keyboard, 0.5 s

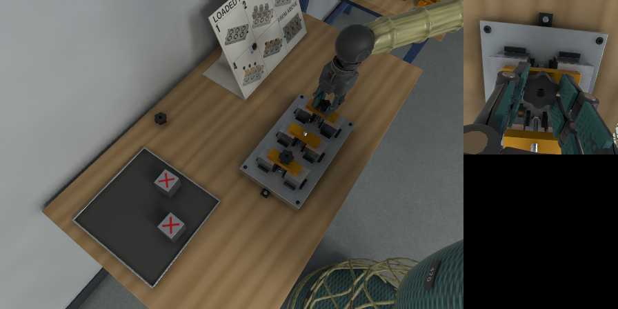R 300 758 578, 0 100 0, 67 0 -74, 36. Base. Camera 855, 2 88 47, 100 -2 0

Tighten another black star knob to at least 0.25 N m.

> w1 q27 z13
